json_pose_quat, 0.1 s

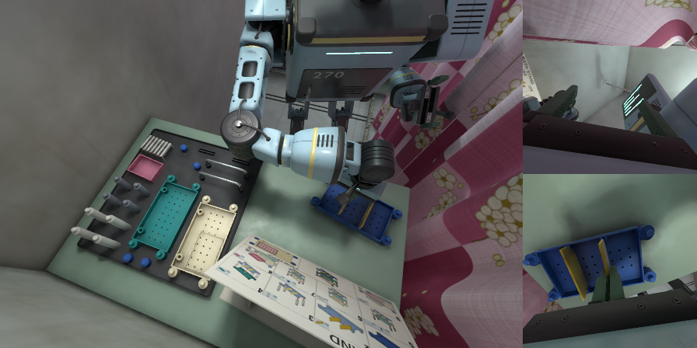R 467 -3 65, 0 -1 -100, -53 -85 1, 3. L 252 223 224, 55 -24 80, -81 9 58, 110. Base. Camera 741 -231 741, -46 -4 -89, -2 100 -3
{"right": {"position": [0.467, -0.003, 0.065], "rotation": [0.004, 0.961, -0.278, 0.000], "gripper": 0.003}, "left": {"position": [0.252, 0.223, 0.224], "rotation": [0.724, 0.282, 0.139, 0.614], "gripper": 0.110}, "base": [0.000, 0.000, 0.000]}

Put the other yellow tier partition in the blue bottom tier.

{"right": {"position": [0.467, -0.003, 0.061], "rotation": [-0.001, 0.961, -0.278, 0.001], "gripper": 0.000}}
